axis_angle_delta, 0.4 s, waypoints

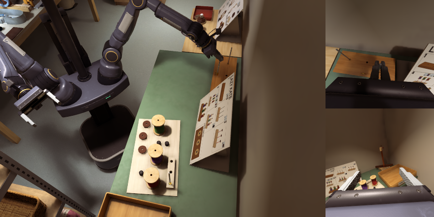R 431 -219 400, 94 32 -7, 32 -94 -9, 110. L 466 669 237, 46 50 -73, 73 -68 0, 5. Camera 1125 -69 1089, -52 28 -81, 54 84 -6

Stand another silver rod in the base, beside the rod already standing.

right position: 0.0 0.0 0.0; rotation: 0.02 0.05 -1.00 0.2
left position: -0.8 8.6 -3.5; rotation: 0.21 -0.18 0.96 0.4; gripper: 0.0
